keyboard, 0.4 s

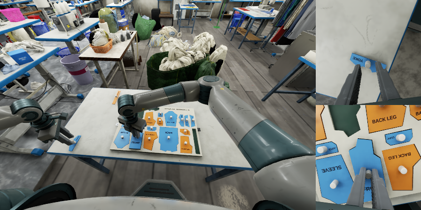R -121 588 283, 0 100 0, 91 0 -42, 13. L -477 576 250, 0 100 0, 39 0 -92, 32. Base. Head 4 49. Camera 626, 0 75 66, 100 0 0

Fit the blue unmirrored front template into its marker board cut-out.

R> f7 w1 e1 l1 x12 L> f24 w2
